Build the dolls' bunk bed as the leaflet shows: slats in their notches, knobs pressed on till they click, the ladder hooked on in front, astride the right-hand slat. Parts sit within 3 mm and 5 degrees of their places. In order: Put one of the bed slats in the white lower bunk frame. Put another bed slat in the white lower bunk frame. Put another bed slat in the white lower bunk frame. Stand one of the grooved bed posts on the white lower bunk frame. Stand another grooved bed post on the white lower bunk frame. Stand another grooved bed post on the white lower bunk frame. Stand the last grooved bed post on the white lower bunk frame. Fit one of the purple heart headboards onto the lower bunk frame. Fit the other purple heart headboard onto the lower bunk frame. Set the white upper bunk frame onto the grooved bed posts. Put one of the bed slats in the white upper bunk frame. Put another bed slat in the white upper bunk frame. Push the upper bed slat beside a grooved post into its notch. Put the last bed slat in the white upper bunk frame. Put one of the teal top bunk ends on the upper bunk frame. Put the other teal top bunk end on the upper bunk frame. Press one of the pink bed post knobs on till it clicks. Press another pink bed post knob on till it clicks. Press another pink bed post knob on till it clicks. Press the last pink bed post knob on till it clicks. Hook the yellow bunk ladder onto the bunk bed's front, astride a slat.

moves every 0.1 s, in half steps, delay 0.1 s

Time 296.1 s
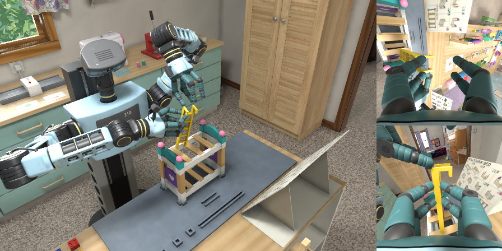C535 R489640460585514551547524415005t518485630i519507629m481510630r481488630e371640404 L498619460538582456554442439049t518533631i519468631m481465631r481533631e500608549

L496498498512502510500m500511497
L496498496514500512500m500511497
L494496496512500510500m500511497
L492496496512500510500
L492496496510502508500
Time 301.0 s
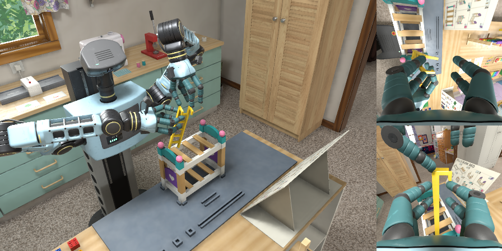C535 R485637457591520536534513407025t518479631i519520631m481521631r481479631e362622415 L496620457521595476562468429049t518533631i519468631m481466631r481533631e497607535

hold
Lm500501500
hold
hold
R496500504496498500500i500500499
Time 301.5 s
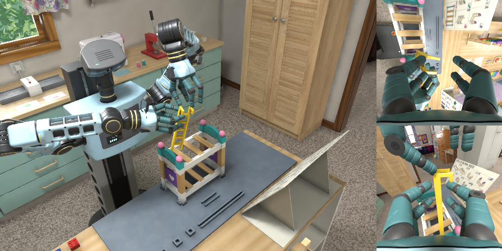C535 R485635457591520536534513407025t518479631i519521631m481521631r481479631e362622415 L496620457521595476562468429049t518533631i519468631m481468631r481533631e497607535

R494502506492498500500 Lm500499501
R494504506490498500500
R494502504492498500500i500499500
R496502504
hold
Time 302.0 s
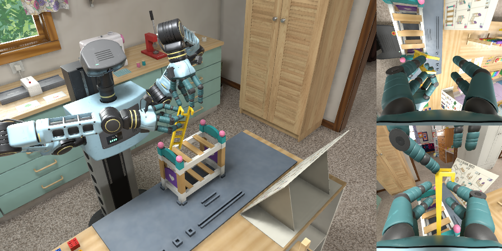C535 R484636458591522536535509407025t518479631i519521631m481521631r481479631e362622415 L496620457521595476562468429049t518533631i519468631m481468631r481533631e497607535

hold
Rt500504500i500495500m500495500r500506500
R498500502500500502500
Rt500504500i500495500r500506500
R498500502t500504500i500495500m500495500r500506500
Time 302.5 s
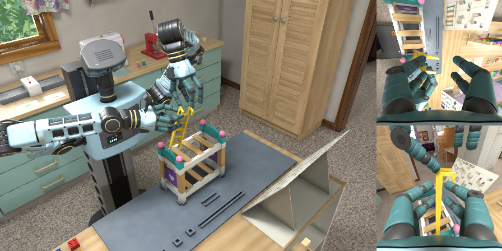C535 R484636458590523536535509407018t518483631i519517631m481517631r481484631e362622415 L496620457521595476562468429049t518533631i519468631m481467631r481533631e497607535

Rt500504500i500495500r500506499
Rt500504500i500495500m500496500r500506499 Lm500500499
Rt500504500i500501500m500495500r500501500
Rt500504500i500501500m500501500
Rt500504498i500491496m500493497r500509496
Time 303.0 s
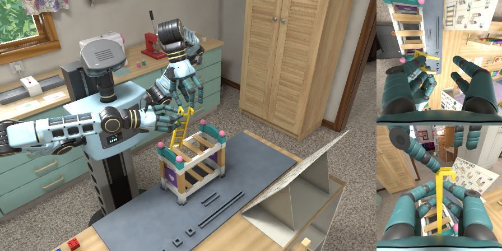C535 R484636458590523536535509407010t518488631i519514631m481513631r481487632e362622415 L496620457521595475562467429049t518533631i519468631m481468631r481533631e497607535

Rt500512494i500476489m500479489r500523488 Lm500499500
Rt500520489i500465479m500467480r500534479
Rt500522487i500465476m500465477r500535476
Ri500466477
hold
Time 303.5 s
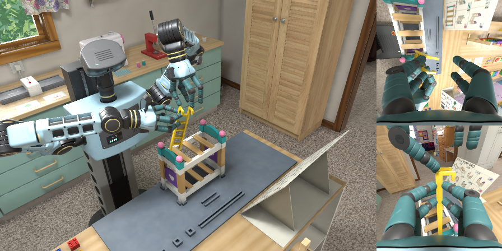C535 R484636458590523536535509407005t518490630i519511630m481511630r481490631e362622415 L496620457521595475562467429049t518533631i519468631m481467631r481533631e497607535

hold
Rt500521488 L498498504
L498496506
L496494508m500501501
L496494510502500502500
L496492512
L496492512
L496492512
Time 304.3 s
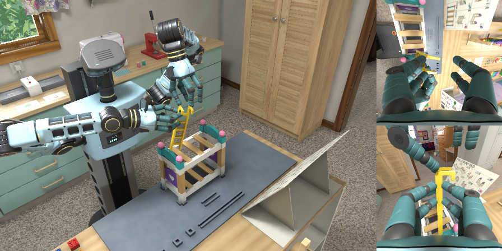C535 R484636458590523536535509407005t518489630i519511630m481511630r481490631e362622415 L495620458521595476563468429049t518533631i519468631m481469632r481533631e497607535

L494490512500502500500m500498499
Ri500468479m500467478 Lm500497499
L496490510
Lm500496499
Lm500495499
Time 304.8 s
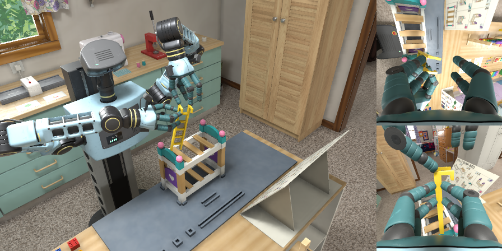C535 R484636458590523536536508407005t518488630i519509630m481511630r481490631e362622415 L495619459521594475562467429049t518533631i519468631m481470632r481533631e497607536

hold
Lm500495499
Lm500494499
hold
Lm500494499
hold
Ri500470480r500534477 L496492508502500502500m500494499
L496492510502498500500
L494490512504494498500m500493499
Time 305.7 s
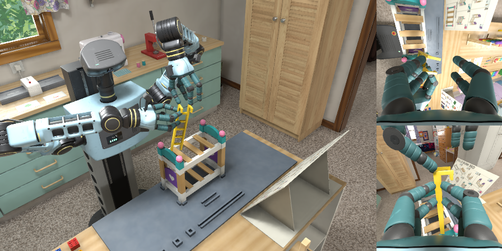C535 R484635458590523537536508407005t518487630i519509630m481511630r481490631e362622415 L495619459522594475563467429049t518533631i519468631m481469631r481533631e497606537

L492488512504490496500
L490488514506488494500
L490488514506486494500m500492499
L492494510506486492500m500499500
L494498508506484492500m500504501
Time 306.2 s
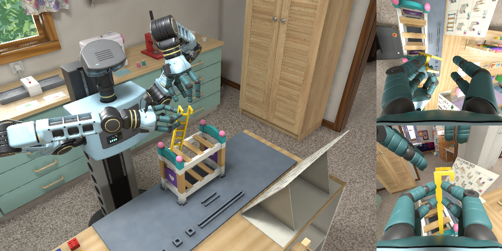C535 R484636458590523536535509407005t518488630i519510630m481511630r481490631e362622414 L494618461527594479567466433049t518533631i519468631m481462630r481533631e494605536

L494496506506484492500m500505501
L494496506506484492500
L494496506506486492500
L496498504504490494500
hold
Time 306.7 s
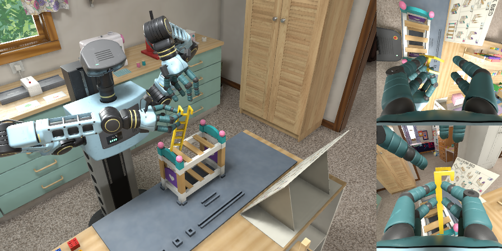C535 R484636458590523536535509407005t518488630i519510630m481511630r481490631e362622415 L493617462534593487571465439049t518533631i519468631m481467631r481533631e490603534

hold
hold
R498496502 L498492504502500500500
R498494504 L498486504
R496492504500500498500 L496480504502502502500
R496490506500498496500 L496478504502504504500
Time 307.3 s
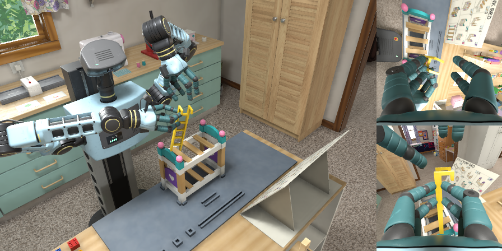C535 R484636458590523536535509407005t518488630i519510630m481511630r481490631e362622415 L493616462535593488572465440049t518533631i519468631m481467631r481533631e489603533

R494490510502496494500 L492482508504508508500e488496494
R490492514502492492500 L488486510506512512500e488494498
R485498520504488488500 L484496514510516516500e488494504
R483502524504486486500 L480504515511520520500e492494506
R481510525504484484500 L476514517513522524500e500498508
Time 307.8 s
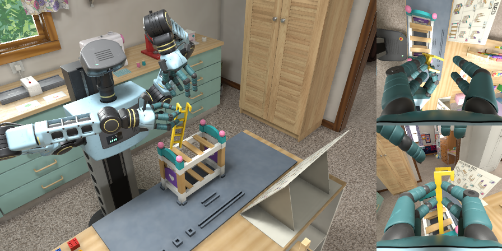C535 R483634459590519540539509408005t518488630i519510630m481511630r481490631e361625413 L491613463529595490570472435049t518533631i519468631m481467631r481533631e487602532

R479514525504484482500 L475522519513524526500e508502508
R479520527504484482500 L475526519513524526500e516506508
R479520525504484482500 L475530519513524526500e520510507
R481520523504486484500 L478528517511522522500
R485520520504488486500 L480526515511518520500
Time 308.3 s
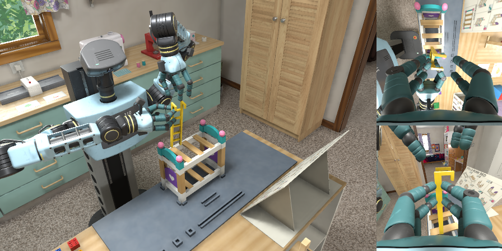C535 R479637464587508549549506413005t518488630i519510630m481511630r481490631e362636406 L486617466511599495562489422049t518533631i519468631m481467631r481533631e488602534

R488514516502490490500 L486520512508514516500
R492510514502494492500 L490514510506510512500
hold
hold
L498500504
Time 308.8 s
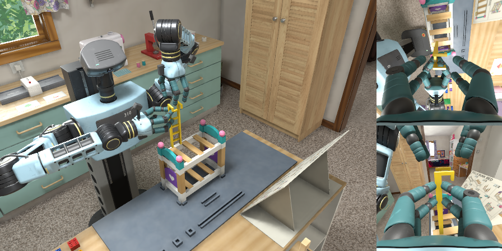C535 R477640467584501554554504416005t518488630i519510630m481511630r481490631e363646403 L483621468500600500555500416049t518533631i519468631m481467631r481533631e492604535

R498500504500498500500
hold
Rt501523488i500469481r500535476
hold
R500498502
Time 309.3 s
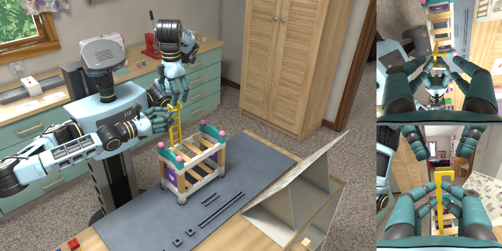C535 R477640467584500555555504416005t518488630i519510630m481511630r481490631e363647403 L483622468500600500555500416049t518533631i519468631m481467631r481533631e492604535

Ri500468479m500466477
hold
hold
L500510502502500502500t500498500i500503500m500503500r500496500
L500520500502498502500t500492498i500511498m500511498r500489498
L500530500t500497499i500505499m500505499r500495499
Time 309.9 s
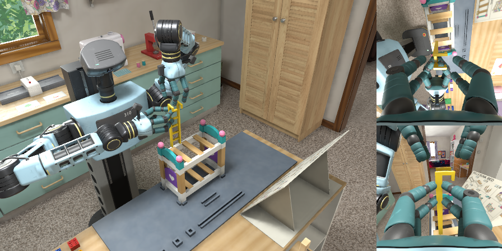C535 R477640467584500555555504417005t519489630i519510631m481511630r481490631e363647402 L483622468499600501555501416046t518532631i519469631m481469631r481531631e492604534

L500534502t500500501i500499500m500499500r500501500
L500530502t500502501m500496501
L500524504
L498514502
hold
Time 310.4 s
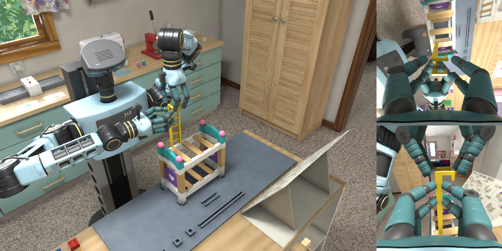C535 R477640467584500555555504417005t519489630i519510631m481511630r481490631e363647402 L483628468499600501555502417043t518530631i519471631m481470631r481529631e495605536

hold
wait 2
L500500502500500502500t500495500i500505500m500505500r500495500
L500500502502498502500
Lt500495500m500505500r500495500
L500500500t500495500i500505500m500505500r500495500
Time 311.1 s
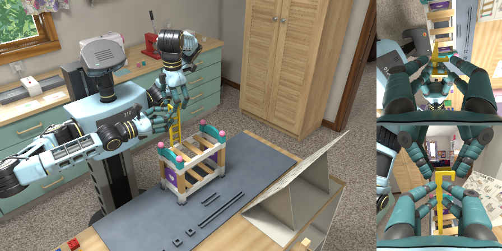C535 R477640467584500555555504417005t519489630i519510631m481511630r481490631e363647402 L483629468498600501555502417036t518526631i519473631m481473631r481526631e495606536

L500500502500500500500t500495500m500505500r500495500
Lt501500500i500504500m500505500r500495500
Lt500496499i500505499m500506499r500495499
Lt500489496i500515495m500515495r500485495
Lt500483493i500524490m500524490r500476490
Lt500483493i500526489m500525489r500474489
Lt500484494
